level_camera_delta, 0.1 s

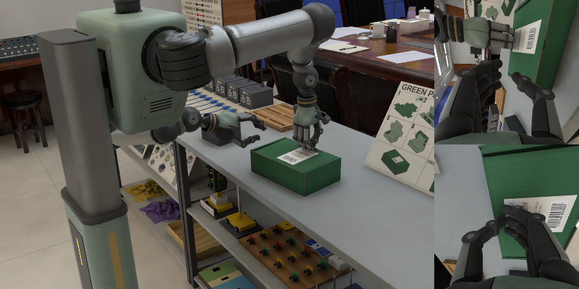R 258 641 1486, 7 100 5, -81 8 -59, 0, tips 0 -11 144, 23 1 145, 0 4 145, -23 1 145. L 86 571 1466, 87 36 34, -29 93 -24, 18, tips 0 18 145, 23 -16 146, 0 -17 147, -23 -16 146. Base. Camera 738, -3 38 92, 100 7 0

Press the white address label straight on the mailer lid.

R493492495498498503501t500503500i500501501m500502501r500500500 L496499516501503502499t500499500i500500500m500500500r500500500 B500500500
